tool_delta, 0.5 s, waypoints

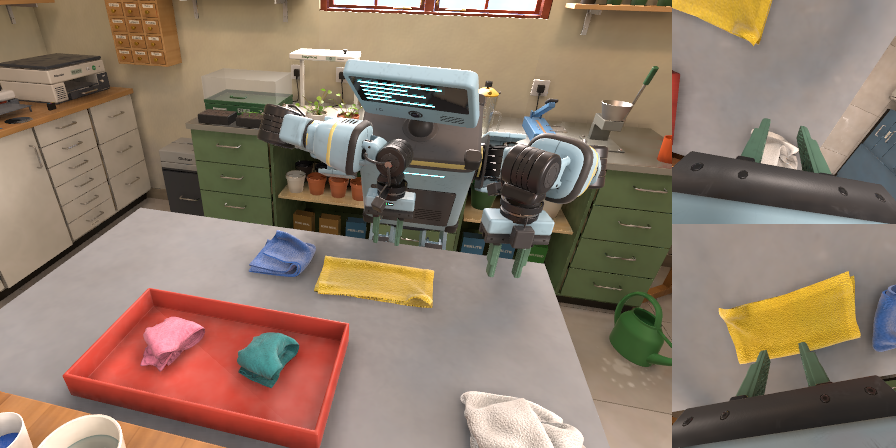R 135 535 855, 0 100 0, -98 0 21, 41. L 332 467 641, 1 100 0, 100 -1 -4, 38. Base. Camera 1476, 1 50 86, 100 -2 0

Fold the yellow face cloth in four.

R500500500 L500500500 B511558500
